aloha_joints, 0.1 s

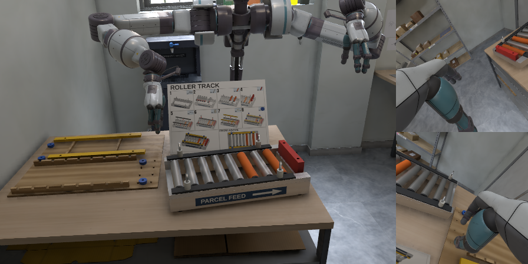R joints 121 78 -116 120 52 -55 63, 637 -404 1008, 0 1 -100, 99 -11 0, 20, tips 21 30 153, 22 86 155, 9 54 92. L joints 37 69 5 135 66 -94 40, 525 378 1180, 0 0 -100, -100 0 0, 119, tips 21 14 152, 30 -130 154, 6 -130 154. Torso joints 512. Base. Camera 1812 -271 1512, -91 1 -42, 4 100 -5
[0.637, 1.200, 0.093, 2.364, 1.145, -1.643, 0.699, 1.00, 0.021, 0.014, 0.152, 0.030, -0.130, 0.154, 0.006, -0.130, 0.154, 2.112, 1.365, -2.029, 2.094, 0.911, -0.953, 1.092, 0.17, 0.021, 0.030, 0.153, 0.022, 0.086, 0.155, 0.009, 0.054, 0.092, 0.512, 0.000, 0.000, 0.000]

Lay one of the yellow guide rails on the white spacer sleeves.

[0.646, 1.203, 0.090, 2.365, 1.148, -1.646, 0.701, 1.00, 0.021, 0.014, 0.152, 0.030, -0.130, 0.154, 0.006, -0.130, 0.154, 2.137, 1.487, -2.054, 2.110, 0.940, -0.911, 0.964, 0.16, 0.021, 0.030, 0.153, 0.022, 0.086, 0.155, 0.009, 0.054, 0.092, 0.511, 0.000, 0.000, 0.000]
